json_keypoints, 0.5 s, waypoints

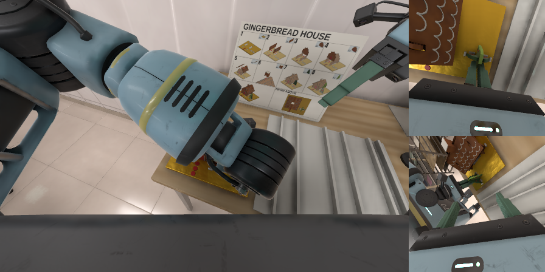R 417 -258 249, -21 57 -80, 57 -59 -57, 84. L 338 -97 68, 33 -12 -94, -34 -94 0, 5. Base. Head 0 54. Camera 190 0 433, 59 0 -81, 0 -100 0
{"right": {"points": [441.8, -326.6, 344.2, 387.0, -227.9, 278.3, 446.4, -289.0, 219.1]}, "left": {"points": [298.2, -82.4, 180.4, 333.5, -108.6, 68.1, 342.1, -84.9, 68.1]}, "base": [0.0, 0.0, 0.000], "head": [-0.001, 0.943]}

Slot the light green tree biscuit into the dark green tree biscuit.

{"right": {"points": [442.2, -326.7, 343.9, 387.3, -228.0, 278.0, 446.7, -289.1, 218.8]}, "left": {"points": [298.1, -82.1, 177.4, 329.8, -118.0, 65.0, 345.5, -75.2, 65.0]}, "base": [-0.1, 0.1, 0.000]}
